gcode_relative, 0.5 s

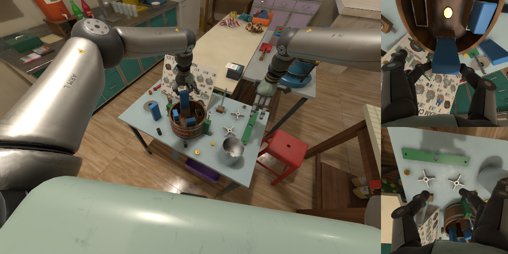R 655 -270 244, 1 0 -100, -98 19 -1, 60, tips 0 -40 145, 23 101 131, 0 38 146, -23 101 131. L 706 131 228, 18 6 -98, -40 92 -2, 49, tips 0 37 145, 23 -79 145, 0 -30 146, -23 -77 145. Base. Camera 128 9 736, 55 8 -83, 14 -99 0

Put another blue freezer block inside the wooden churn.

T1 G91 G1 X0.0 Y0.0 Z0.0 A0.0 B0.0 C0.0 S60.4
T2 G91 G1 X0.6 Y0.6 Z-52.1 A0.1 B-0.3 C0.0 S34.8
